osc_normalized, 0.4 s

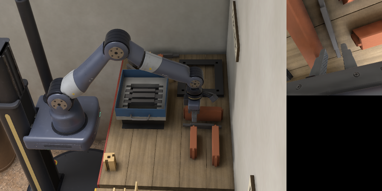R 615 34 76, 0 0 -100, -4 -100 0, 31. Base. Camera 642 -1259 1465, -13 71 -69, 99 11 -8

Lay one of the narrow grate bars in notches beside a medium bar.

[0.177, -0.008, -0.248, -0.001, 0.005, -0.014, 0.44, 0.000, 0.000, 0.000]
